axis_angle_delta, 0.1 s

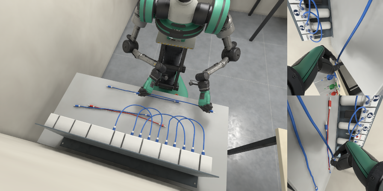R 472 -151 98, 23 -75 -62, 95 31 -3, 2, tips 16 35 124, 16 59 126, 7 45 63, -10 43 56, -22 42 51. L 475 315 96, 24 75 -62, -94 33 4, 2, tips 16 -35 124, 16 -59 126, 7 -45 63, -10 -42 56, -22 -42 51. Base. Camera 933 27 1022, -43 -14 -89, -27 96 -2

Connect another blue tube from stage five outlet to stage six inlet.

right position: 0.5 0.4 2.4; rotation: 0.11 0.00 0.99 9.1; gripper: 0.0; thumb: 0.0 1.7 -0.6; index: 0.3 -1.6 -0.6; middle: 0.0 0.0 0.0; ring: 0.0 0.0 0.0; little: 0.0 0.0 0.0
left position: 0.4 -1.3 2.3; rotation: -0.10 0.00 -0.99 9.6; gripper: 0.0; thumb: 0.0 -1.5 -0.5; index: 0.3 1.5 -0.5; middle: 0.0 0.0 0.0; ring: 0.0 -0.1 0.0; little: 0.1 0.0 0.0
base: 0.0 0.0 0.0
